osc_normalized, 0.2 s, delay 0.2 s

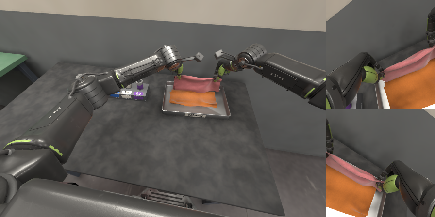R 662 -162 111, 1 17 -99, 100 7 2, 0, tips 15 37 124, 16 53 125, 6 45 64, -10 43 57, -22 42 52. L 650 20 112, 12 -16 -98, -99 -7 -11, 0, tips 15 -40 124, 16 -53 126, 6 -45 64, -10 -42 58, -21 -41 52. Base. Head 10 52. Camera 100 12 541, 60 10 -79, 17 -99 0

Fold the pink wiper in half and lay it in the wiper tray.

[-0.141, -0.007, -0.120, 0.000, 0.000, 0.000, 1.00, 0.000, 0.000, 0.000, 0.000, 0.000, 0.000, 0.000, 0.000, 0.000, 0.000, 0.000, 0.000, 0.000, 0.000, 0.000, -0.137, -0.006, -0.124, 0.000, 0.000, 0.000, 1.00, 0.000, 0.000, 0.000, 0.000, 0.000, 0.000, 0.000, 0.000, 0.000, 0.000, 0.000, 0.000, 0.000, 0.000, 0.000, 0.000, 0.000, 0.000, 0.000, 0.000]
